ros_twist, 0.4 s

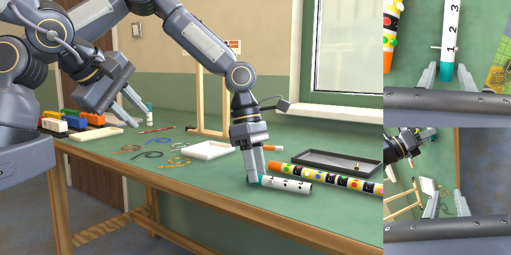R 390 246 179, 11 69 -72, -13 -71 -70, 26. L 558 449 22, 26 -13 -96, 2 -99 14, 40. Camera 846 -232 292, -55 81 -21, 83 56 -2

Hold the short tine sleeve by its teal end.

right_twist: {linear: {x: 0.000, y: 0.000, z: 0.000}, angular: {x: 0.00, y: 0.00, z: 0.00}}
right_gripper: {position: 0.026}
left_twist: {linear: {x: -0.001, y: 0.001, z: -0.002}, angular: {x: -0.01, y: 0.01, z: -0.02}}
left_gripper: {position: 0.000}
